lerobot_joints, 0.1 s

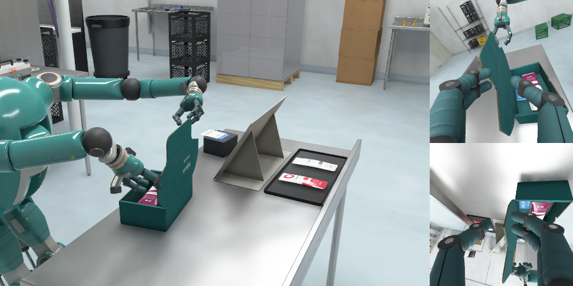R joints 92 69 -57 64 118 -70 -157, 668 -268 216, 33 57 -75, -94 24 -23, 30, tips 0 -24 145, 12 23 146, -12 23 147. L joints 93 48 -46 44 141 -78 -10, 666 101 287, 5 -96 -29, -91 7 -41, 29, tips 0 24 145, 12 -23 147, -12 -23 147. Torso joints 439. Base. Camera 1084 -1325 797, -20 91 -37, 98 22 1
{"right_j1.pos": 92.2, "right_j2.pos": 68.7, "right_j3.pos": -57.4, "right_j4.pos": 63.9, "right_j5.pos": 117.5, "right_j6.pos": -69.8, "right_j7.pos": -157.1, "right_grip.pos": 24, "right_thumb_x.pos": 0.0, "right_thumb_y.pos": -24.0, "right_thumb_z.pos": 145.2, "right_index_x.pos": 11.5, "right_index_y.pos": 23.2, "right_index_z.pos": 146.4, "right_middle_x.pos": -11.5, "right_middle_y.pos": 23.2, "right_middle_z.pos": 146.7, "left_j1.pos": 93.2, "left_j2.pos": 47.5, "left_j3.pos": -46.4, "left_j4.pos": 43.8, "left_j5.pos": 140.9, "left_j6.pos": -78.0, "left_j7.pos": -9.8, "left_grip.pos": 23, "left_thumb_x.pos": 0.0, "left_thumb_y.pos": 23.7, "left_thumb_z.pos": 145.5, "left_index_x.pos": 11.5, "left_index_y.pos": -23.0, "left_index_z.pos": 146.8, "left_middle_x.pos": -11.5, "left_middle_y.pos": -22.8, "left_middle_z.pos": 146.8, "t1.pos": 439.0, "forward.pos": 0.0, "left.pos": 0.0, "turn_left.pos": 0.0}

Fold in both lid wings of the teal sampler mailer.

{"right_j1.pos": 92.2, "right_j2.pos": 68.8, "right_j3.pos": -57.4, "right_j4.pos": 64.0, "right_j5.pos": 117.5, "right_j6.pos": -69.8, "right_j7.pos": -157.0, "right_grip.pos": 24, "right_thumb_x.pos": 0.0, "right_thumb_y.pos": -24.1, "right_thumb_z.pos": 145.0, "right_index_x.pos": 11.5, "right_index_y.pos": 22.6, "right_index_z.pos": 146.1, "right_middle_x.pos": -11.5, "right_middle_y.pos": 23.4, "right_middle_z.pos": 146.7, "left_j1.pos": 91.0, "left_j2.pos": 45.9, "left_j3.pos": -41.5, "left_j4.pos": 43.6, "left_j5.pos": 139.7, "left_j6.pos": -73.8, "left_j7.pos": 4.3, "left_grip.pos": 24, "left_thumb_x.pos": 0.0, "left_thumb_y.pos": 23.7, "left_thumb_z.pos": 145.6, "left_index_x.pos": 11.5, "left_index_y.pos": -23.3, "left_index_z.pos": 146.9, "left_middle_x.pos": -11.5, "left_middle_y.pos": -23.2, "left_middle_z.pos": 146.9, "t1.pos": 438.3, "forward.pos": 0.0, "left.pos": 0.0, "turn_left.pos": 0.0}
